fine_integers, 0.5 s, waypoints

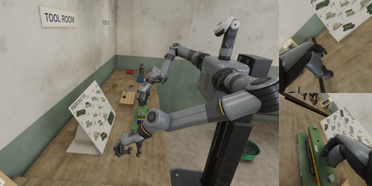R 492 -66 143, 2 0 -100, 66 75 1, 19, tips 16 30 123, 25 65 124, 6 66 124, -13 42 57. L 520 419 113, 0 1 -100, -100 -4 0, 65, tips 17 -6 123, 27 -87 125, 6 -87 125, -13 -40 66. Base. Camera 451 976 633, 7 -92 -38, -99 -10 6
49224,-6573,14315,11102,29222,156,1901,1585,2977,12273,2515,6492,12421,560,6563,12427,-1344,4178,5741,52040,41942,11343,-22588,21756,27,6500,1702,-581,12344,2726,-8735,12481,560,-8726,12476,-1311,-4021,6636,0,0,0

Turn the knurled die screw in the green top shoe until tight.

49524,-6361,14317,23632,20639,467,461,1895,4174,11975,2522,5951,12284,560,5901,12190,-1343,4266,5654,52002,42021,11307,-22594,21757,15,6498,1694,-594,12346,2743,-8715,12482,560,-8805,12412,-1328,-4019,6647,0,0,2
